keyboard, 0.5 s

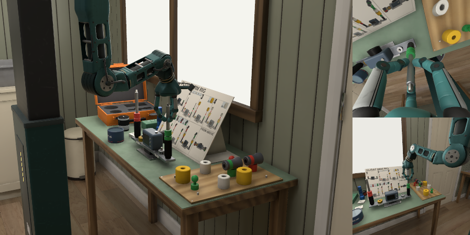R -32 446 1588, -1 100 -1, -39 -1 -92, 8, tips 0 -14 151, 10 6 151, -10 6 151. Base. Camera 635, 0 27 96, 100 0 0

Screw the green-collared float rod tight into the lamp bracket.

> q18 z3 thumb 0 -16 8 index 19 10 12 middle -18 11 11
